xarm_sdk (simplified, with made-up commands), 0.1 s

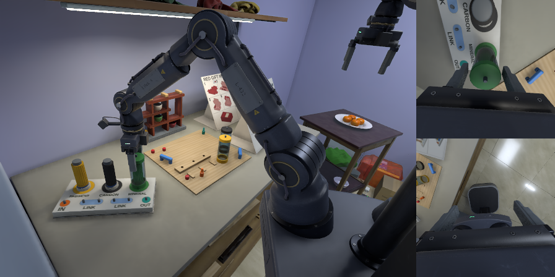R 441 -64 486, 0 0 -100, 0 -100 0, 110. L 196 663 139, 0 -1 -100, 99 14 -1, 68. Base. Camera -374 374 603, 86 7 -50, 13 -99 8
right.set_servo_cartesian([440.5, -63.9, 485.7, 179.9, 0.1, 0.0])
right.set_gripper_position(850)
left.set_servo_cartesian([196.5, 663.1, 138.6, -179.7, 0.4, 97.9])
left.set_gripper_position(522)
base.move(0.0, 0.0, 0.0)

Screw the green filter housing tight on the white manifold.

right.set_servo_cartesian([440.6, -64.0, 485.6, 180.0, 0.1, 0.0])
left.set_servo_cartesian([196.9, 663.3, 138.6, -179.6, 0.4, 127.5])
left.set_gripper_position(526)
